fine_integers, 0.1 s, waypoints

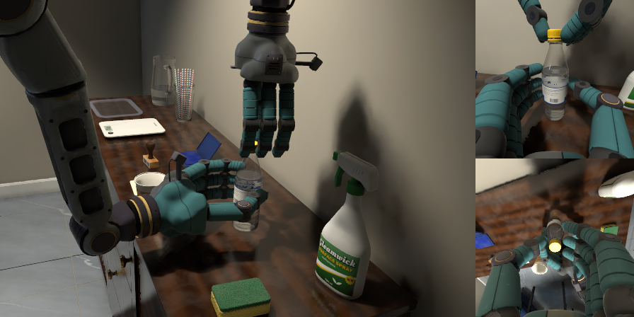R 898 -259 222, 0 0 -100, -87 -50 0, 39, tips 0 -35 232, 37 33 234, 0 33 235, -37 33 234. L 882 -240 104, 83 -56 0, -56 -83 0, 59, tips 0 45 232, 37 -39 235, 0 -42 235, -37 -42 235. Camera 42 -506 548, 87 30 -39, 35 -94 6
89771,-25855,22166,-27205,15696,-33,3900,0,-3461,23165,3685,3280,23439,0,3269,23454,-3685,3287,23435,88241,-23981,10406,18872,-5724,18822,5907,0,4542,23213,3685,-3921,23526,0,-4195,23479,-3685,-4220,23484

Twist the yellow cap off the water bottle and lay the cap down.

89724,-25668,22366,-27164,15670,47,3970,0,-3514,23181,3685,3315,23467,0,3313,23466,-3685,3361,23464,88329,-23934,10420,18871,-5720,18818,3836,0,2089,22448,3685,-2611,23089,0,-2907,23175,-3685,-2901,23193
